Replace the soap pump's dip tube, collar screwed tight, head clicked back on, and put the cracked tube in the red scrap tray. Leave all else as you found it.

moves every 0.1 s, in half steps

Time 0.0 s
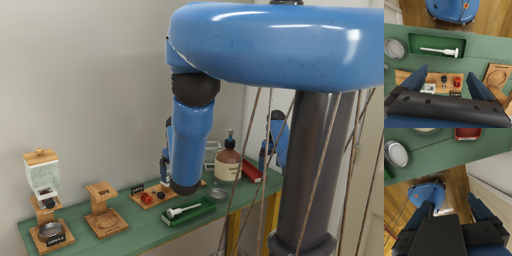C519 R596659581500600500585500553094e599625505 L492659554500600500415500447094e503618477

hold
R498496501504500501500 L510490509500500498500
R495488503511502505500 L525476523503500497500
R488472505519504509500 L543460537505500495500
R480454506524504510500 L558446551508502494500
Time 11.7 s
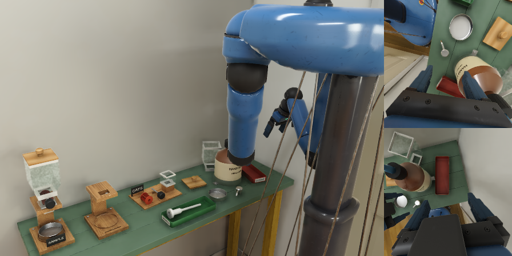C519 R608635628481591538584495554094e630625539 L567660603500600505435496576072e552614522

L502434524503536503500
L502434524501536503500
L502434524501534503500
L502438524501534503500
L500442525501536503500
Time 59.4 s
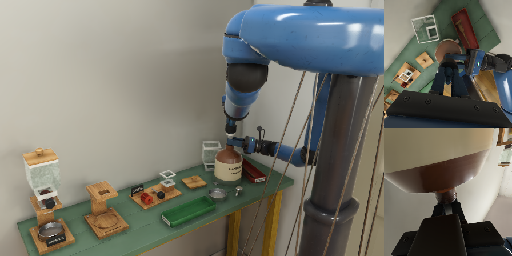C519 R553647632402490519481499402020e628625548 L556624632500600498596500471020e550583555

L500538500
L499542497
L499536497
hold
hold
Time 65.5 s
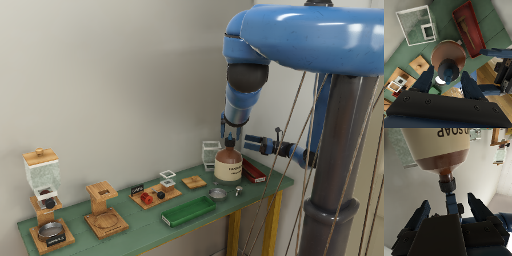C519 R574646629402488519481500402094e629625543 L556644631500600500596500471065e550588552

L498532499
L498532499
L500526500
hold
hold
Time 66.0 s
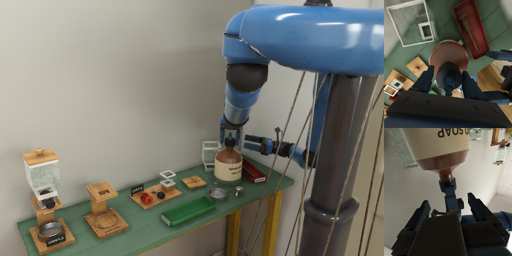C519 R574646629402488519481500402094e629625543 L556652631500600500596500471065e549588552

L500500500
L500502500500500500473
hold
hold
hold
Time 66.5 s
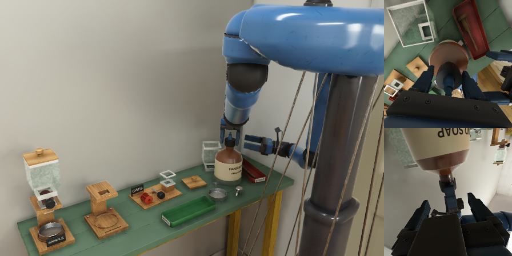C519 R574646629402488519481500402094e629625543 L556652632500600500596500471065e550588552

hold
hold
hold
hold
R516510510499506502500 L496498501500546500500
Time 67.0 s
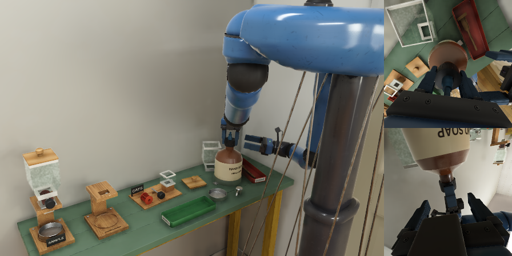C519 R574646629403488519481500402094e629625543 L556652631500600500594500466052e550588552

R531518521497512501500 L496498501500592500500
R523508538498516499500 L496500501500608500500
R509492548500518500500 L496500501500610500500
R491490537502512501500 L496500501500610500500
R481494523503506499500 L496500501500610500500
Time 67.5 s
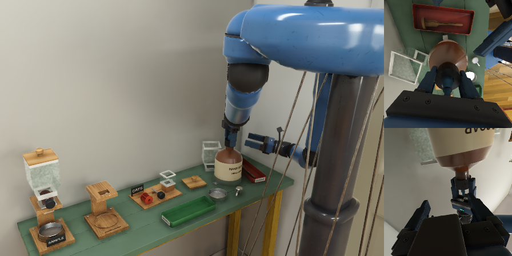C519 R578647638406487531469499405094e629625546 L556652631500600500530500405052e550588552

R486498510 L496500501500610500500
L495500502500610500500
R498500499 L495500502500610500500
L495500502500610500500
L495500502500610500500
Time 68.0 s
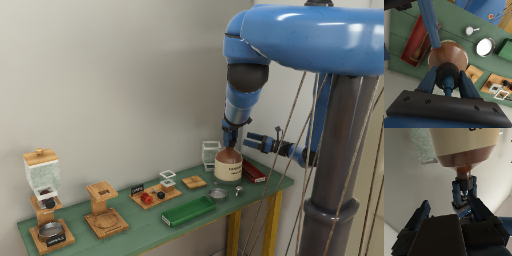C519 R576647639406487532468500405094e629625546 L556652631500600500433500426052e550588552

L495500502500610500500
L495500502500610500500
L495500502500610500500
L497500503500610500500
L497500503500610500500
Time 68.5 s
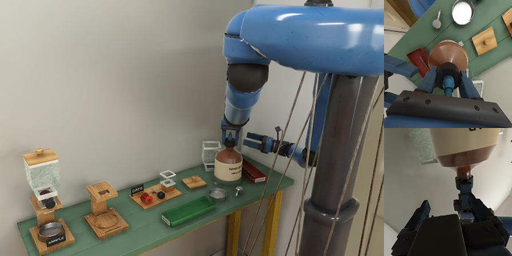C519 R576647639406487532468500405094e629625546 L556652631500600500405500531052e550588552

L497500503500610500500
L497500503500610500500
L497500503500610500500
L497500503500610500500
L497500503500610500500
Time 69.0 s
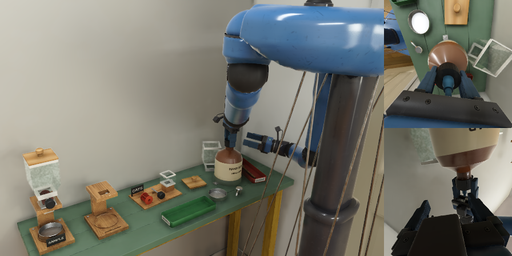C519 R576647639406487532468500405094e629625546 L556652631500600500479500598052e549588552

L497500503500610500500
L497500501500610500500
L497500501500610500500
L497500501500610500500
L497500501500610500500
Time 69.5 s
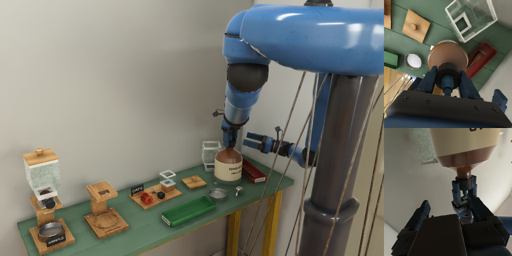C519 R576647639406487532468500405094e629625546 L556653631500600500574500567052e549588552

L497500501500610500500
L497500501500604500511
L497500501500564500500
L497500501500522500500
hold
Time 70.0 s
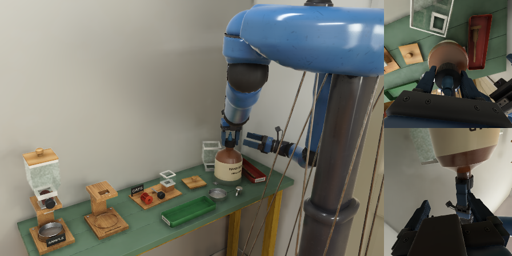C519 R576647639406487532468500405094e629625546 L556653632500600500599500513063e550587552

hold
hold
L501498498500492500500
L501498498500454500500
L501500498500414500500
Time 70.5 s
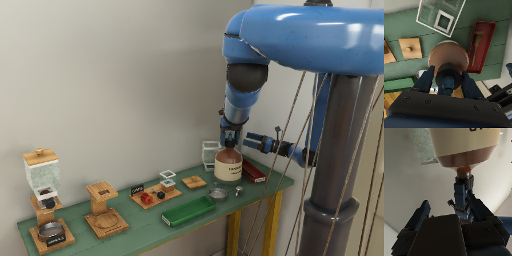C519 R576647639406487532468500405094e629625546 L556653631500600500593500537063e549587552

L500500500500396500500
L500500500500390500500
L500498500500390500500
L500500500499392502500
L500500500499392502500
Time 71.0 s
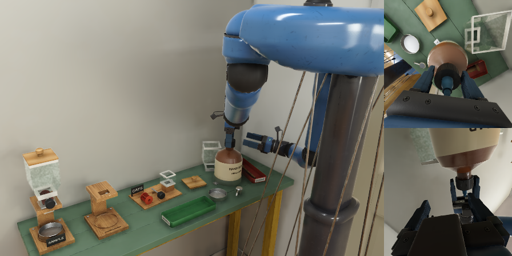C519 R576647639406487532468500405094e629625546 L556653632500600500515500599063e549587552

L501498498500392500500
L501498498500392500500
L500500500500390500500
L500500500500390500500
L500500500500392500500
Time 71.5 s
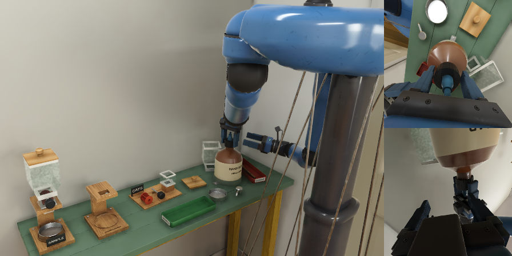C519 R576647639406487532468500405094e629625546 L556653631500600500422500562063e549587552

L500498500500392500500
L500498500500390500500
L500500500500390500500
L500500500500392500500
L500498500500392500500
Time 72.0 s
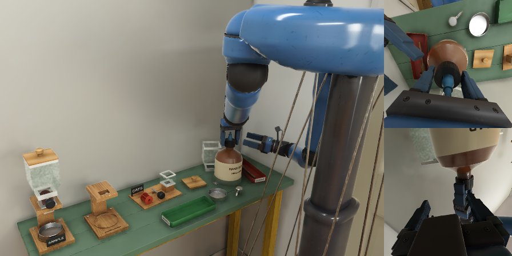C519 R576647639406487532468500405094e629625546 L556653632500600500407500464063e549587552

L501498498500390500500
L501500498500392500500
L500500500500392500500
L500500500500390500500
L500500500500390500500
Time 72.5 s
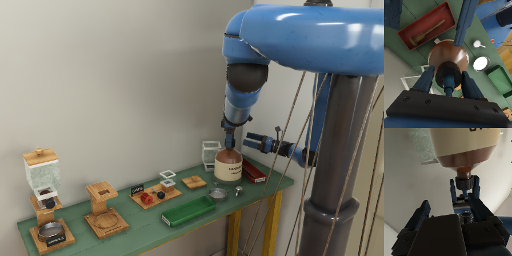C519 R576647639406487532468500405094e629625546 L556653632500600500485500401063e549587552

L500500500500392500500
L500498500500392500500
L500498500500390500500
L501500498499390502500
L501500498499392502500
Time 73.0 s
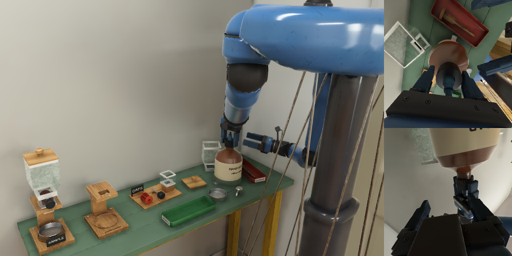C519 R576647639406487532468500405094e629625546 L556653631500600499578500438063e549587552

L500498500500400500500
L500498500502438501500
L500500500502478501500
hold
L498500499500502500475
